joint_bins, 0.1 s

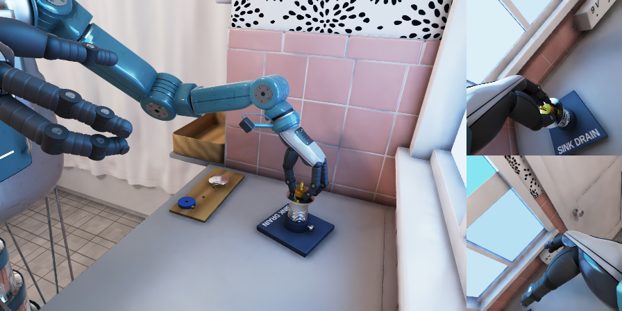R joints 40 -6 -31 134 -8 -109 112, 476 -20 396, 57 75 -33, 67 -66 -34, 96, tips 15 -12 123, 21 106 124, 4 106 125. L joints 38 34 -13 77 41 -69 -6, 584 374 108, -1 1 -100, -99 17 1, 17, tips 16 -30 124, 24 -62 125, 6 -63 124. Torso joints 371. Base. Camera 695 -228 469, -37 82 -43, 90 43 3

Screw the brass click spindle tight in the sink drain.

128 128 128 128 128 128 128 255 128 128 128 128 128 128 128 128 128 143 127 124 100 154 118 73 7 128 128 128 128 128 128 128 128 128 128 128 128 128
